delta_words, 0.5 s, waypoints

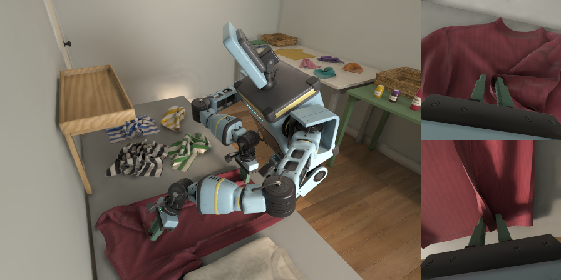R 158 781 846, 1 100 0, -44 1 90, 22. L -202 774 553, -52 83 -20, -36 -1 93, 22. Base. Camera 1611, 0 56 83, 100 0 0

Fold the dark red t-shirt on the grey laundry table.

R left 2 up 2 near 14 tipnear 2 tipright 1 L right 8 up 5 near 19 tipaway 0 B500500500
